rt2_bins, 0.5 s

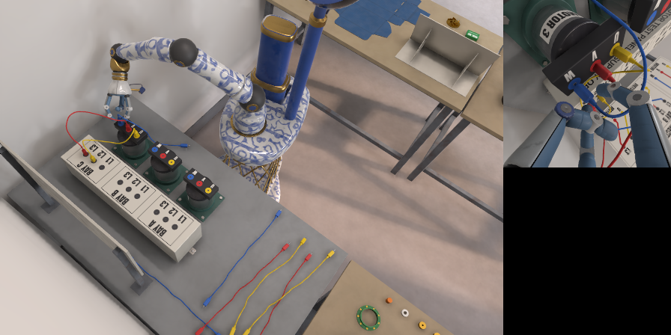R 342 -451 184, 70 29 -66, 60 26 75, 34, tips 0 28 102, 20 12 146, -20 12 146. Base. Camera 1003 319 1488, -47 -13 -87, -42 91 8

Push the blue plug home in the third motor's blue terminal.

0 127 127 133 127 135 128 195 128 128 128 128 128 128 128 128 128 128 128 128
